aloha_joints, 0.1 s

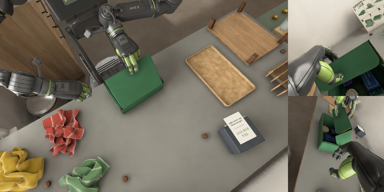R joints 46 72 -58 115 96 -49 -33, 403 -229 124, 3 8 -100, 43 90 8, 31, tips 15 23 124, 24 70 125, 6 70 125, -10 40 66, -21 39 59. L joints 61 22 -85 126 2 -102 88, 445 4 175, 41 -6 -91, -91 -1 -41, 39, tips 15 -20 124, 23 -74 126, 6 -74 125, -9 -40 66, -21 -39 59. Torso joints 409. Base. Camera 807 -129 741, -36 17 -92, 56 83 -6
[1.070, 0.381, -1.483, 2.202, 0.034, -1.778, 1.544, 0.41, 0.015, -0.020, 0.124, 0.023, -0.074, 0.126, 0.006, -0.074, 0.125, -0.009, -0.040, 0.066, -0.021, -0.039, 0.059, 0.800, 1.258, -1.005, 2.008, 1.680, -0.861, -0.582, 0.33, 0.015, 0.023, 0.124, 0.024, 0.070, 0.125, 0.006, 0.070, 0.125, -0.010, 0.040, 0.066, -0.021, 0.039, 0.059, 0.409, 0.000, 0.000, 0.000]

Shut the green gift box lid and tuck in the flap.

[1.006, 0.377, -1.647, 2.209, -0.257, -1.798, 1.619, 0.43, 0.016, -0.019, 0.124, 0.023, -0.075, 0.125, 0.006, -0.075, 0.125, -0.009, -0.040, 0.066, -0.021, -0.039, 0.059, 0.801, 1.257, -1.005, 2.008, 1.678, -0.862, -0.580, 0.32, 0.015, 0.024, 0.125, 0.024, 0.070, 0.125, 0.006, 0.070, 0.125, -0.010, 0.040, 0.066, -0.021, 0.039, 0.059, 0.409, 0.000, 0.000, 0.000]
